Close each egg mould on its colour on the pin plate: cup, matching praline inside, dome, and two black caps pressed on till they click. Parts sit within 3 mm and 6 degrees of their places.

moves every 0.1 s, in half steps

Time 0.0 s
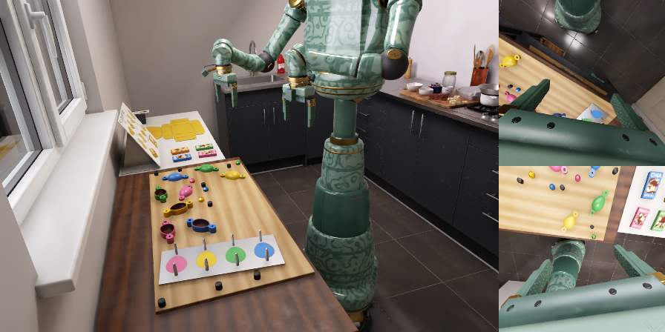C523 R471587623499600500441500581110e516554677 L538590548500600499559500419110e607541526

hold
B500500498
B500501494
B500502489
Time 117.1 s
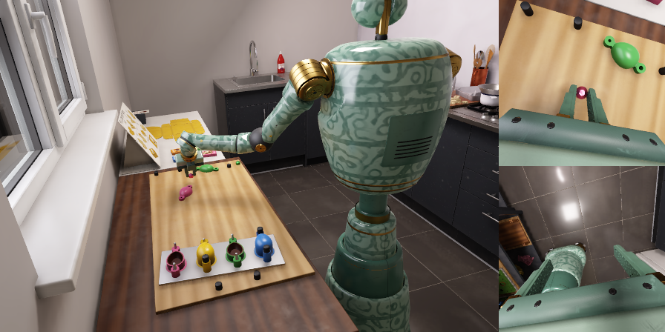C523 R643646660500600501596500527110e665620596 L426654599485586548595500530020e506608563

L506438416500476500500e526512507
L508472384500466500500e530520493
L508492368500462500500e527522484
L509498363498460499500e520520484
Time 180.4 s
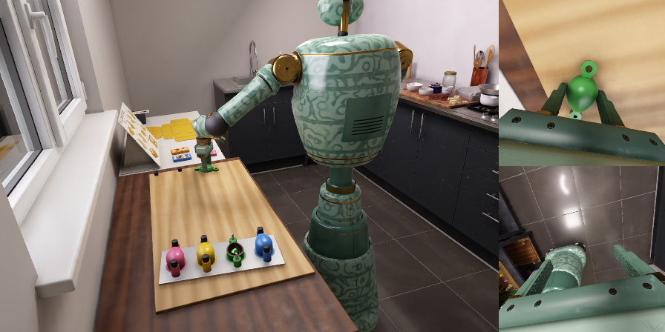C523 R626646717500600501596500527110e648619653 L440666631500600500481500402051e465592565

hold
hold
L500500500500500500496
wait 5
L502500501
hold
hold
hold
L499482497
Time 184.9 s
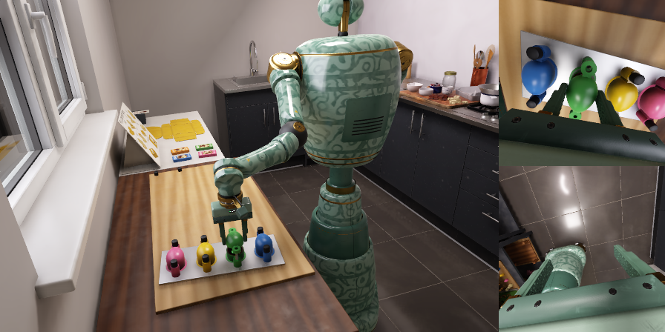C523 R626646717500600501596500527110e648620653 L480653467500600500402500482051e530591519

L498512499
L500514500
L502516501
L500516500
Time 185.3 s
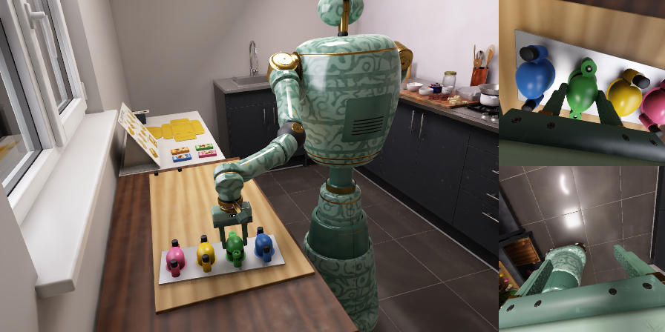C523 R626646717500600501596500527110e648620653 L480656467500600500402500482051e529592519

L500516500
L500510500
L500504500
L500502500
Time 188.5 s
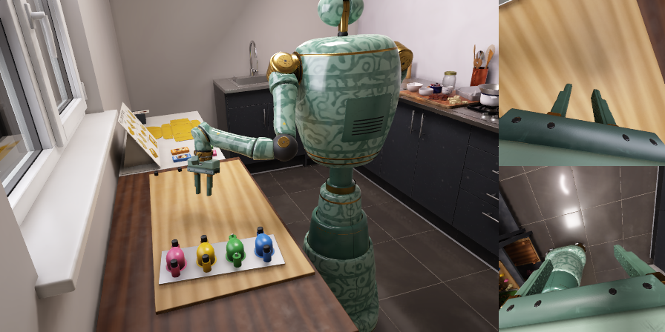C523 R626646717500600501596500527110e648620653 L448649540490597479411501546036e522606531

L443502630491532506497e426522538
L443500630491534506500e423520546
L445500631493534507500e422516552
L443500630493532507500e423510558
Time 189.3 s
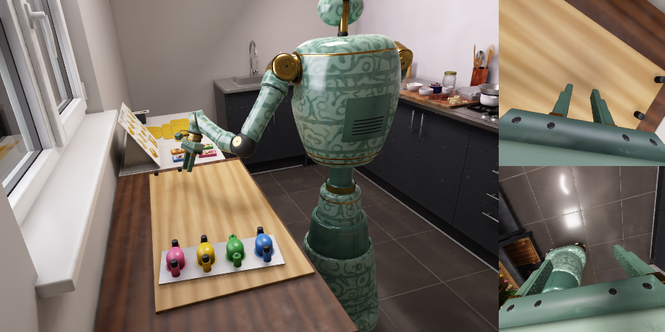C523 R626646717500600501596500527110e648620653 L422649598467592476444501583033e487610556

L445502631498534511500e436482575
L446508627498532511500e443478578
L450518620498532511500e456480581
L461520594500526507500
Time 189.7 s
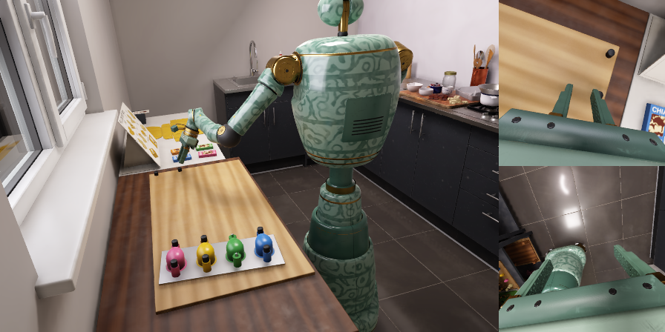C523 R626646717500600501596500527110e648619653 L410650625455588482466502594033e474605574

L478518557502516504500
L490512527503508502500
hold
L502502501
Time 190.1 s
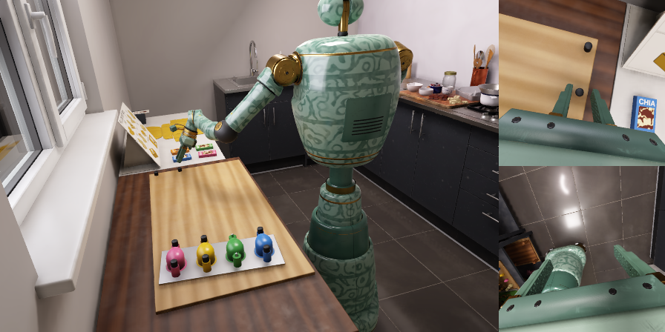C523 R626646717500600501596500527110e648619653 L406653633452587486473501596033e472604580

hold
L502500501500500500500
L500500500
L500504500
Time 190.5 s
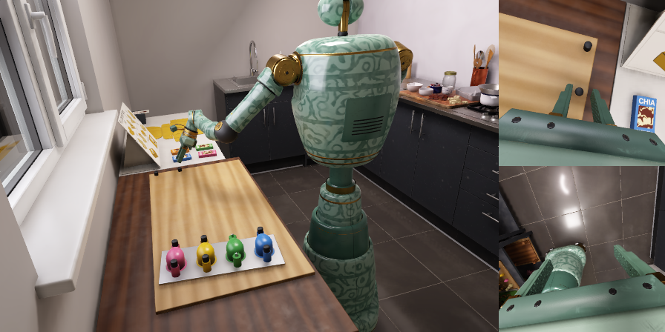C523 R626646717500600501596500527110e648619653 L406653633452587486473500596033e472604580

L499514497
L499524497
L499532497
L499534497
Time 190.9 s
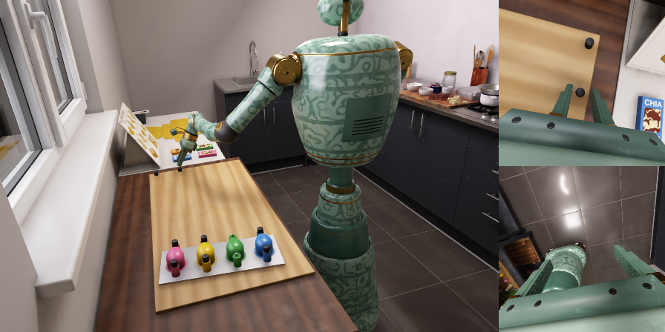C523 R626646717500600501596500527110e648619653 L406658633452587486473500596033e473604580

L500530500
L500522500
L501512498
L502506501
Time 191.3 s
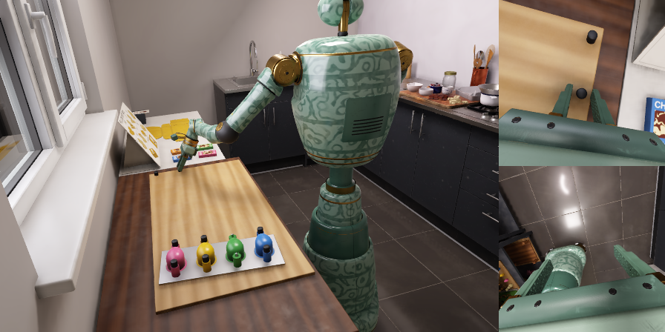C523 R626646717500600501596500527110e648619653 L406663633452587486473500596033e473605581

hold
hold
L501498498500500500474
hold
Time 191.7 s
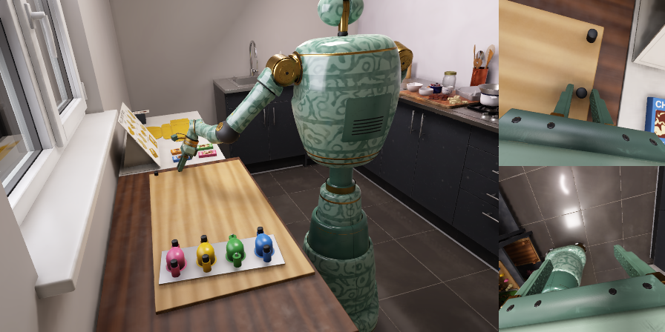C523 R626646717500600501596500527110e648619653 L406664633452587486473500596031e473605581

hold
L500500500
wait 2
L500496500
L500480500502500501500
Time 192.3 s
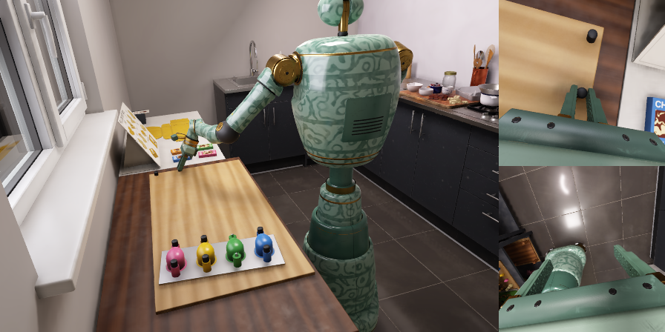C523 R626646717500600501596500527110e648619653 L406663633452587486473500596018e473605581

L500458496
L510430478500494500500
L520414454500486500500
L537436417500476500500e524514440
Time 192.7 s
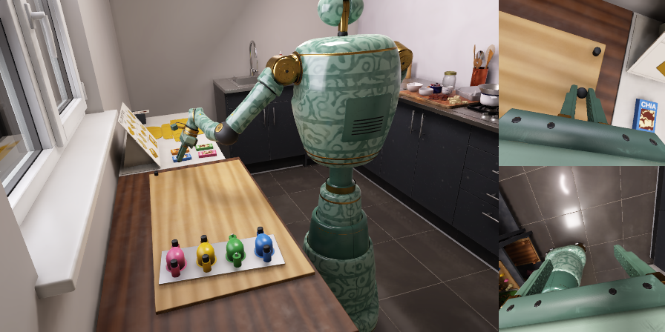C523 R626646717500600501596500527110e648619653 L409648626452586484466498594018e473604574

L552472384498468499500e549528427
L558492368498464499500e564528422
L560498365497462501500e572526427
L561500363496462500500e579522432
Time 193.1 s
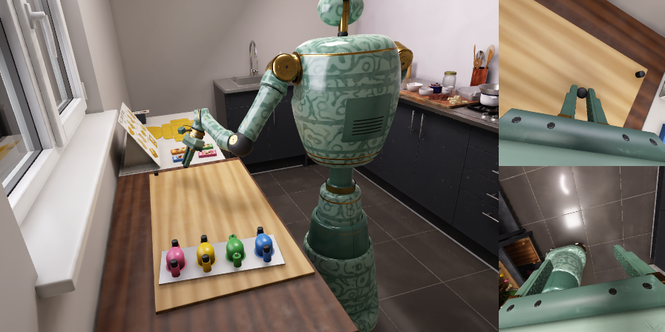C523 R626646717500600501596500527110e648620653 L423646598458587473443499582018e486610557

L562500362497462498500e584516435
L562500362498462499500e586510439
L562500362498460499500
L564500363497462501500
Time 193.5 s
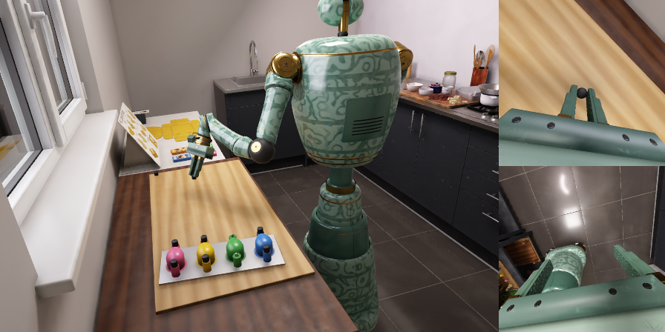C523 R626646717500600501596500527110e648620653 L435646572467587463425499566018e505612543

L563500364497462501500
L563500364498462499500
L563500364498462499500
L564500363498462499500
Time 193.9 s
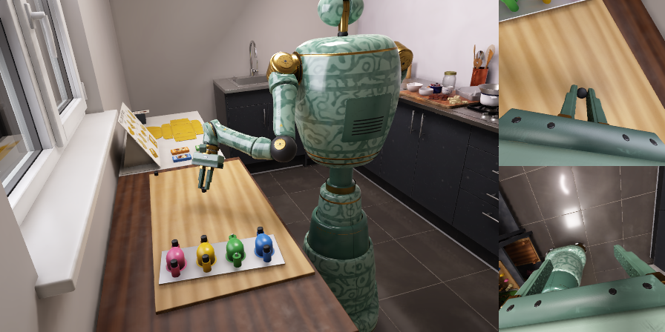C523 R626646717500600501596500527110e648620653 L448646542479587455409499542018e524607532

L563500364500462500500
L562498366500462500500e565468473
L560498368498464499500e556470479
L560498368497464501500e548482492
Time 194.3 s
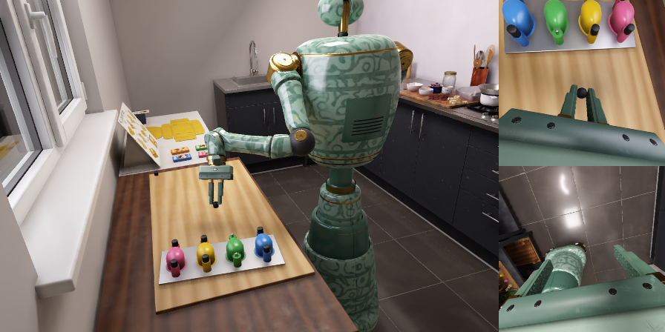C523 R626646717500600501596500527110e648620653 L464646509494587451401500511018e538599525

L560498368497464501500e538494503
L560506372500466500500e525488497
L554512385500470500500e514482490
L537512419497478501500
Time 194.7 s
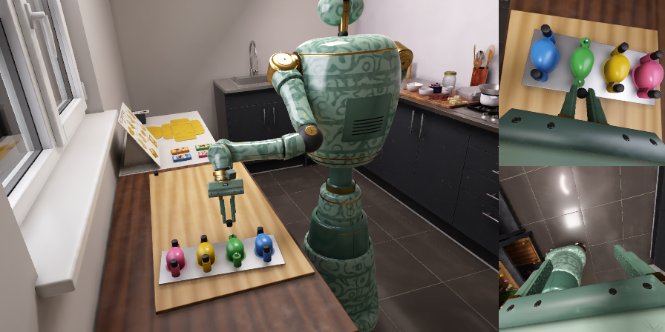C523 R626646717500600501596500527110e648620653 L477648482507587451401500486018e544596524

L520510458497488501500
L506504483
hold
hold
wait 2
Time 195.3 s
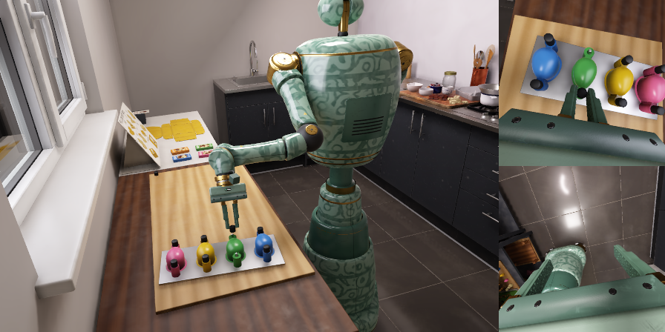C523 R626646717500600501596500527110e648620653 L478649479508586450401500483018e544595524

L499500502
hold
L499500502
hold
L500500500
hold
L500502500
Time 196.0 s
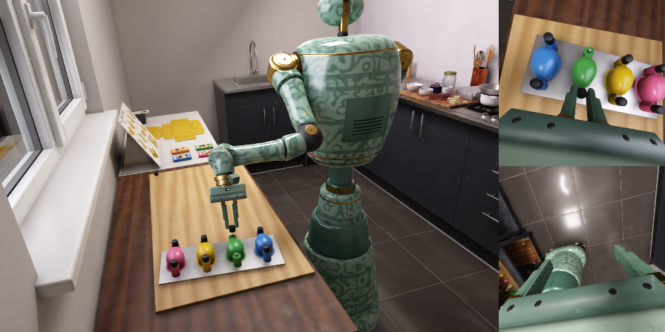C523 R626646717500600501596500527110e648620653 L478649479508586450401499483018e544595524

L498508499
L497512498
L498512499
L500512500
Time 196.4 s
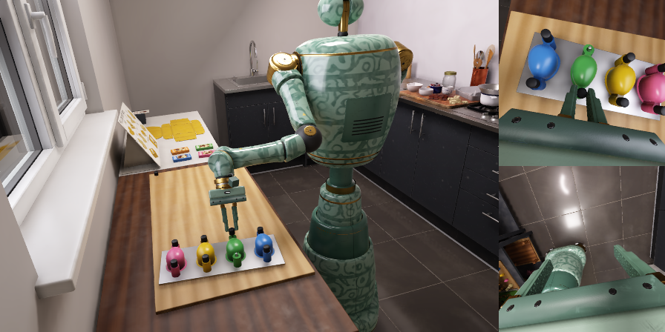C523 R626646717500600501596500527110e648620653 L478651479508586450401499483018e543596524

L502512501
L500514500
L500514500
L500514500
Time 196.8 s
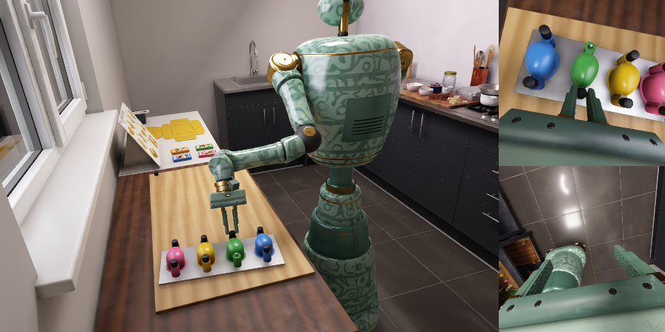C523 R626646717500600501596500527110e648620653 L478654479508586450401499483018e543597524

L500520500
L500526500
L500532500
L500532500
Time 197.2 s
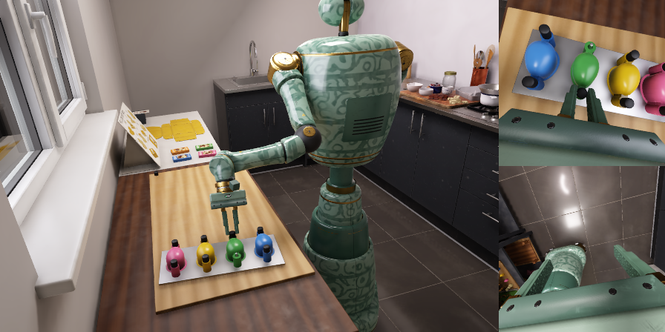C523 R627646717500600500596500527110e648620653 L478655479508585448401499483018e542597525

L500530500
hold
hold
L500512500
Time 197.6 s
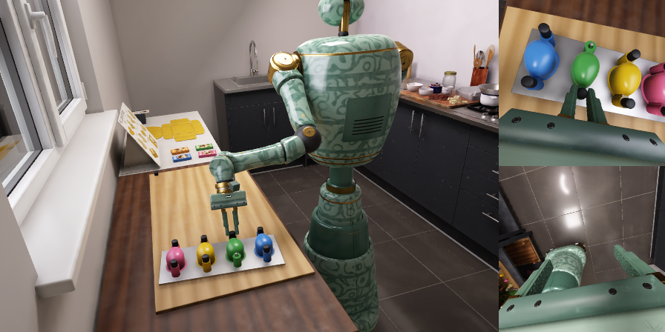C523 R627646717500600500596500527110e648620653 L478655479508585449401499483018e542597525

L500502500506500499510
L500500500504500500508
L500494500
L498480506501500498500
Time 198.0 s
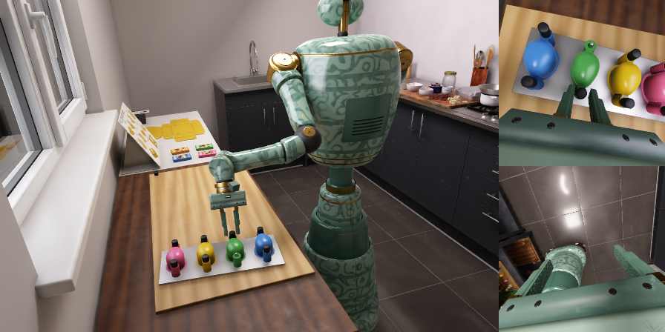C523 R626646717500600501596500527110e648620653 L478654479508586450401500483026e543597524

L492470516501504498500
L469470544501514498500e495506504
L450476575501526498500e487516509
L433488602500534500503e476520511
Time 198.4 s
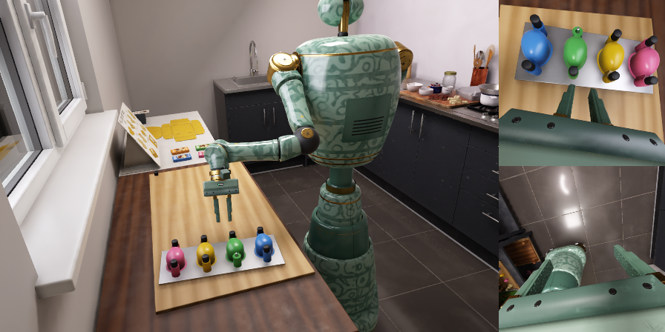C523 R626646717500600501596500527110e648620653 L470648491502587450400501497026e541598525

L424498615500538500500e465522513
L421502620501540498500e454524516
Re506500502 L421502620503540499500e447524516
L421500620502540501500e442522517
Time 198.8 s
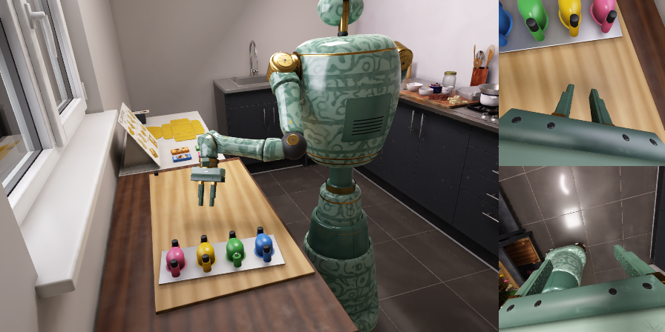C523 R626646717500600501596500527110e648619653 L452648518487587452404501528029e532603528

L421500620502542501500e435520520
L421502620503542499500e427518525
L422502619501540498503
L421500620500540500500
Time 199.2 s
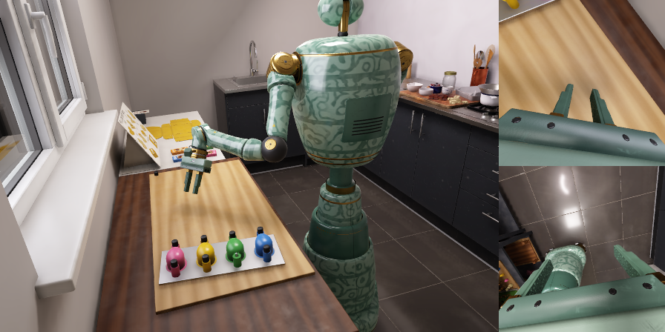C523 R626646717500600501596500527110e649619653 L434648545473587458417501556032e515607534

L421500620502542501500
L421500620503542499500
L421500620503540499500
L423502621503540499500e418490550
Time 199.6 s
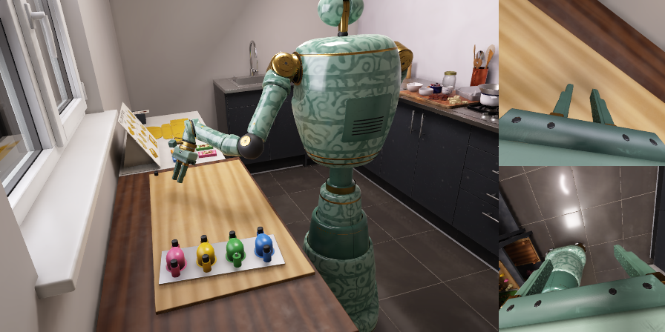C523 R626646717500600501596500527110e649619653 L416648572462587469439501579032e496606542

L424502620503542499500e420486556
L422500619503542499500e420478558
L421500620503542499500e422472567
L422502623503542499500
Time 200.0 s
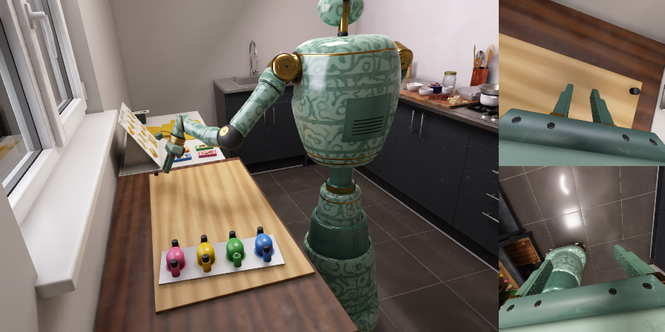C523 R626646717500600501596500527110e649619653 L398649598455588483467502594032e478602556

L423504621503542499500
L425512618503540499500
L432520606503536499500
L454518573503526502500
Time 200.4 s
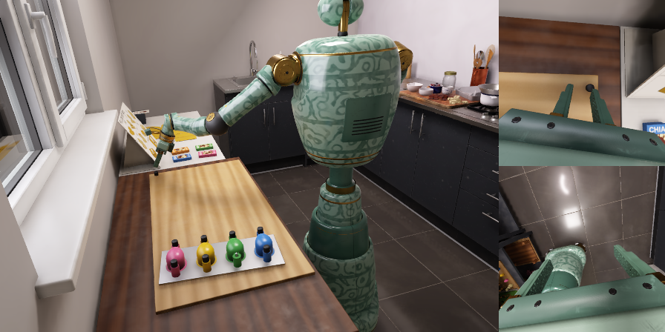C523 R626646717500600501596500527110e649619653 L382651622453588495494502600032e464594577

L474512540503516502500
L491508518
hold
hold
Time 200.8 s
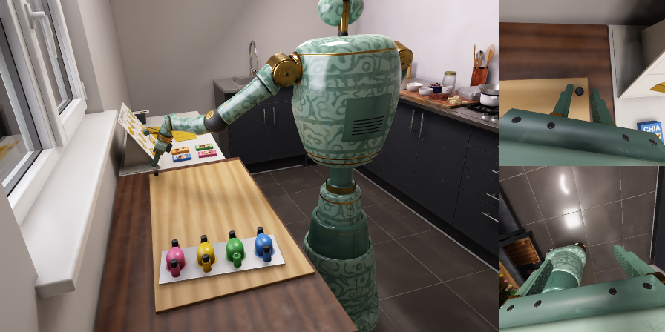C523 R626646717500600501596500527110e649619653 L380653626452588498498501600032e463593583

hold
hold
hold
L501500498
hold
L501500498
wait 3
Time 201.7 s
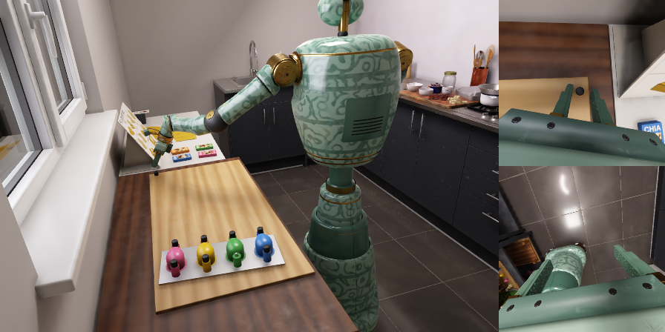C523 R626646717500600501596500527110e649619653 L380653625452588499498501600032e463594582

L500510500501500503500
L498524499501500506500
L498532499
L498534499
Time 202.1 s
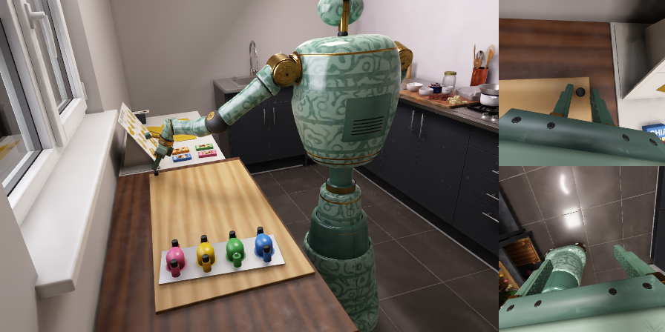C523 R626646717500600501596500527110e649619653 L380658625450587499498500600032e464595583

L498530499
L500522500
L503514499
L502506501
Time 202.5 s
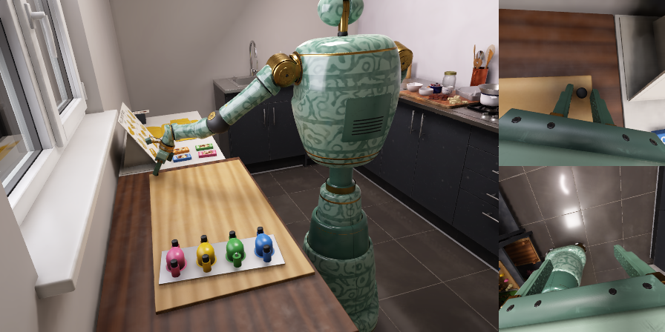C523 R626646717500600501596500527110e649619653 L380663625450587499498500600032e465596586

hold
hold
L501500498500500500476
hold
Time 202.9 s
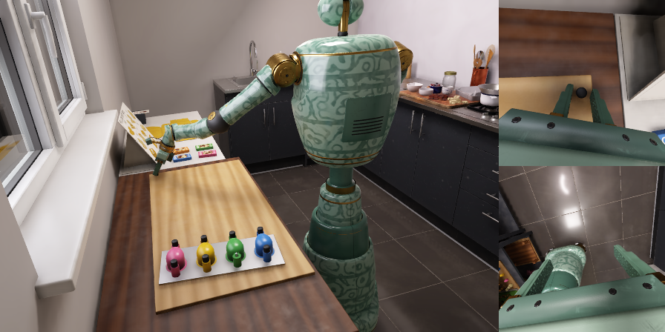C523 R626646717500600501596500527110e649619653 L380663625450587499498500600030e465596587

hold
hold
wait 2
L498480499
L500456496
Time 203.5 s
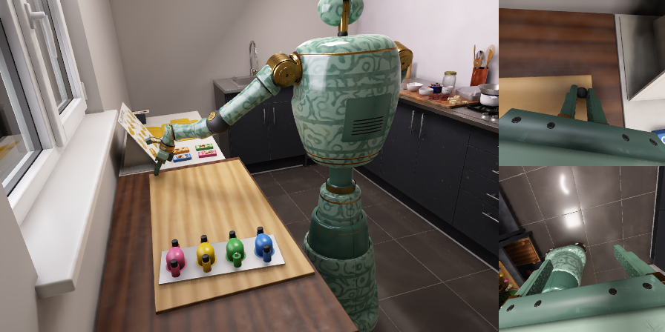C523 R626646717500600501596500527110e649619653 L380662625450587499498500600018e465595586

L510430480500494500500e498494447
L524414458500486500500e503494424
L545438422500478500500e518502405
L562472392500470500500e537514398
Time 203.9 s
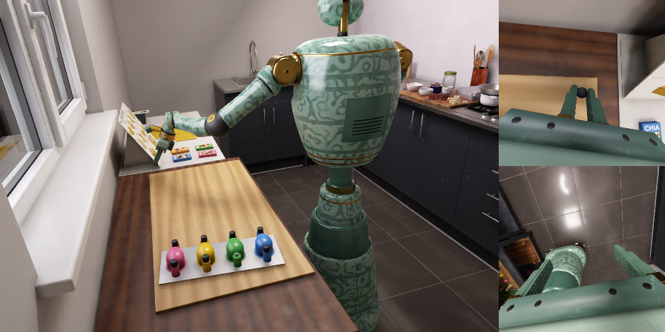C523 R626646717500600501596500527110e649619653 L385647616450586495489500599018e466595569

L570492379500464500500e552522403
L573498374498462499500e565524413
L573498371498462499500e571524422
L573500371498462499500e576522430
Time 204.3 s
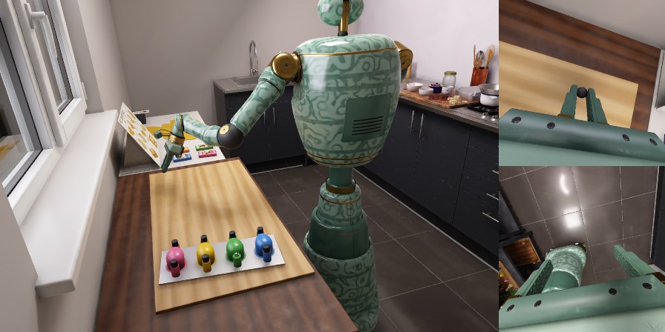C523 R626646717500600501596500527110e648619653 L401646589453586482463499593018e480600549

L574500372498462499500e580518437
L574500372498462499500e581514443
L574502372498462499500e583508448
L574502372498462499500e585502452
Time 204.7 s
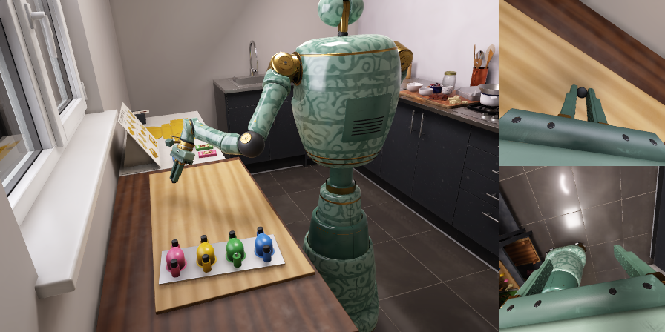C523 R626646717500600501596500527110e649620653 L416646565459587472442499581018e499603536

L576500373498462499500e585496457
L576500373498462499500e583492463
L576500373498462499500e580488468
L575502375498462499500e578484471
